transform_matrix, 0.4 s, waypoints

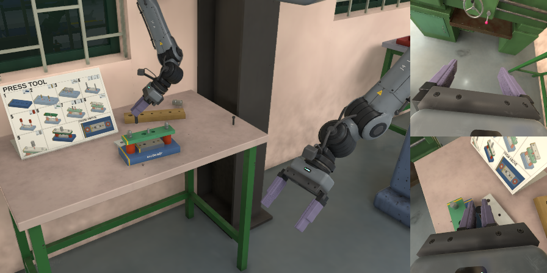R 298 -452 160, 59 -39 -70, -55 -84 0, 17. L 527 377 260, 73 -13 -67, -18 -98 0, 94. Base. Camera 1185 748 854, -64 -60 -48, -69 73 1
right matrix: 0.589 -0.549 0.594 0.298 -0.385 -0.836 -0.390 -0.452 0.711 0.001 -0.704 0.160; gripper: 0.017
left matrix: 0.660 -0.175 0.730 0.527 -0.119 -0.985 -0.129 0.377 0.742 -0.002 -0.671 0.260; gripper: 0.094
base: 0.000 0.000 0.000

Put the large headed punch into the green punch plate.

right matrix: 0.663 -0.324 0.675 0.316 -0.227 -0.946 -0.231 -0.391 0.714 -0.001 -0.700 0.162; gripper: 0.008
left matrix: 0.660 -0.175 0.730 0.528 -0.119 -0.985 -0.129 0.378 0.742 -0.002 -0.671 0.260
